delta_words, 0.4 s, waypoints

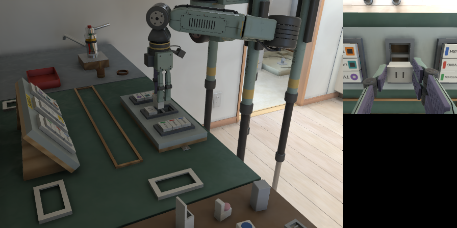R -36 440 982, 0 100 0, 43 0 -90, 43. Base. Camera 540, 0 47 88, 100 0 0

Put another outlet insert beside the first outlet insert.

R right 2 down 10 tipaway 0 close 12 B500500500
